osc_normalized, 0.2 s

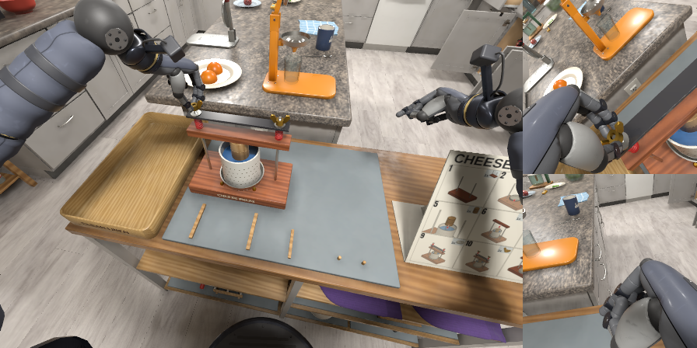R 598 -321 269, 36 59 -72, 85 -52 0, 0, tips 21 44 80, 17 47 124, 6 43 75, -10 40 66, -22 39 60. L 591 183 290, 1 -5 -100, -92 39 -3, 9, tips 14 -34 124, 24 -58 125, 6 -58 125, -10 -43 56, -22 -41 51. Base. Head 2 51. Camera 127 3 600, 63 2 -77, 4 -100 0

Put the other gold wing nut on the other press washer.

[0.000, 0.000, 0.000, 0.000, 0.000, 0.000, 1.00, 0.000, 0.000, 0.000, 0.000, 0.000, 0.000, 0.000, 0.000, 0.000, 0.000, 0.000, 0.000, 0.000, 0.000, 0.000, 0.001, 0.005, -0.030, -0.007, 0.000, 0.000, 1.00, 0.000, 0.000, 0.000, 0.000, 0.000, 0.000, 0.000, 0.000, 0.000, 0.000, 0.000, 0.000, 0.000, 0.000, 0.000, 0.000, 0.000, 0.000, 0.000, 0.000]
